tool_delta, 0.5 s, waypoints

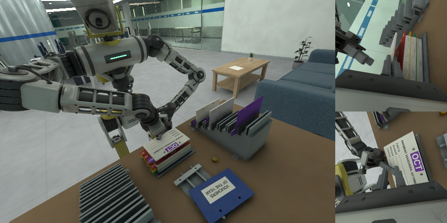R -72 396 487, 16 86 49, 47 37 -80, 19. L -90 462 501, -17 0 -99, 0 100 0, 4. Base. Camera 544, -6 54 84, 99 11 0

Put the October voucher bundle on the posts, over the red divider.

R500499501500500500500 L500506500500500500496 B500500500
